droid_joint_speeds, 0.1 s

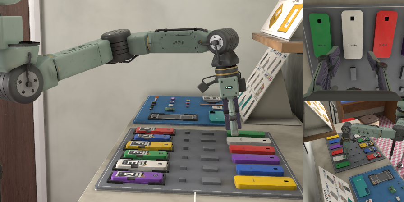R joints -46 103 88 86 -98 -85 -31, 828 17 55, 16 -3 -99, -16 -99 0, 66. Torso joints 587. Base. Camera 551 -1239 369, 3 98 -19, 100 -3 1

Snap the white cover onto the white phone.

[0.19, -0.09, 0.02, -0.34, 0.06, 0.02, 0.14, 0.45, -0.004, 0.000, 0.000, 0.00]
